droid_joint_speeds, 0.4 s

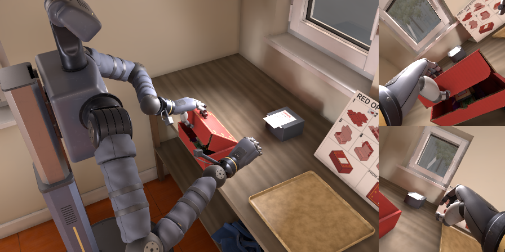R joints -13 51 -7 121 -5 -12 61, 519 -257 928, 67 34 -66, 67 8 73, 11, tips 15 27 124, 16 64 125, 6 43 73, -10 40 65, -21 39 59. L joints 53 21 -90 127 -11 -105 86, 448 3 908, 44 -1 -90, -90 2 -44, 47, tips 15 -15 124, 21 -77 126, 4 -77 125, -12 -77 122, -28 -79 109. Torso joints 686. Base. Camera -63 -1022 1808, 33 71 -63, 89 -45 -5

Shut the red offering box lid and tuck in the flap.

[0.01, 0.00, 0.00, 0.00, 0.00, -0.01, 0.00, 0.86, 0.001, 0.000, 0.001, -0.001, 0.009, 0.002, 0.000, -0.002, 0.004, 0.000, 0.000, 0.000, -0.001, 0.000, 0.003, -0.03, 0.01, -0.06, 0.00, -0.11, 0.01, 0.03, 0.68, 0.000, -0.015, 0.001, 0.000, 0.011, 0.000, 0.000, 0.000, 0.000, 0.000, 0.012, 0.000, 0.000, 0.013, 0.000, 0.000, 0.000, 0.000, 0.000]
